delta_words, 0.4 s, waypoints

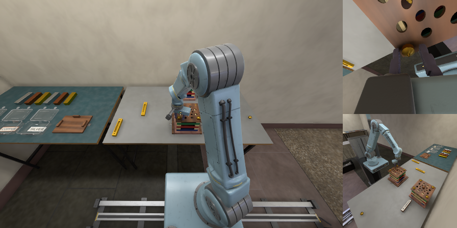R 34 553 466, 0 100 -1, 94 0 -34, 37. Base. Camera 712, 0 75 66, 100 0 0

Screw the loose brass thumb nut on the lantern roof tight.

R right 3 near 15 ccw 54 B500500500
